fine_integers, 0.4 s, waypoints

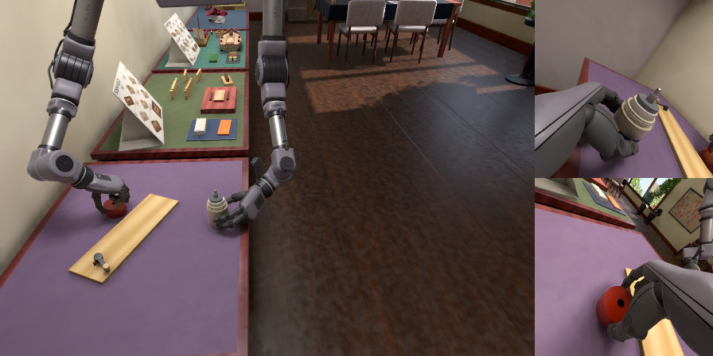R 244 -340 32, 0 0 -100, -40 92 0, 39, tips 15 8 124, 24 81 125, 5 43 74, -11 40 66, -27 37 59. L 374 -33 40, -16 -91 -37, -98 18 0, 54, tips 15 -14 124, 24 -83 125, 5 -83 125, -12 -43 56, -28 -40 51. Base. Camera 1152 -79 706, -79 20 -58, 24 97 -1
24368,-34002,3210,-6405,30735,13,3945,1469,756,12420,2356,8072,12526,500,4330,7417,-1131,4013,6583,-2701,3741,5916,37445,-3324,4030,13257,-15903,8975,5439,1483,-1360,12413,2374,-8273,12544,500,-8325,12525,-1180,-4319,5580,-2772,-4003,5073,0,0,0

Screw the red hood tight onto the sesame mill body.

24375,-34008,3204,-6404,30737,3,2121,1829,4549,11618,2044,4550,11525,500,4335,6889,-1136,4017,6057,-2701,3741,5616,37438,-3329,4032,13249,-15903,8983,3973,1948,-5816,10860,2174,-5777,12054,500,-5928,11927,-1170,-4324,5572,-2731,-3933,5135,-10,16,1
